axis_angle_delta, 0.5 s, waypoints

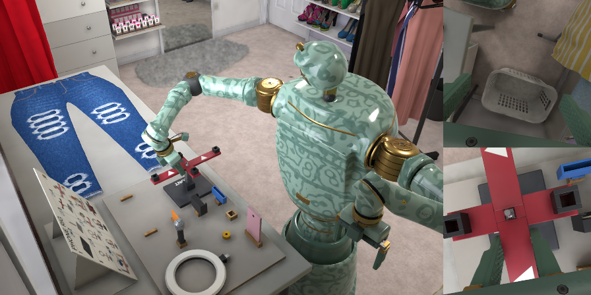R 396 -403 141, -36 4 -93, 10 100 0, 32. L 334 308 286, 0 0 -100, 0 100 0, 110. Base. Camera 1017 596 1144, -51 -61 -61, -76 65 -2

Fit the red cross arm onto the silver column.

right position: 0.1 0.0 0.0; rotation: 0.30 -0.89 -0.35 0.1; gripper: 4.8
left position: 0.0 0.0 0.0
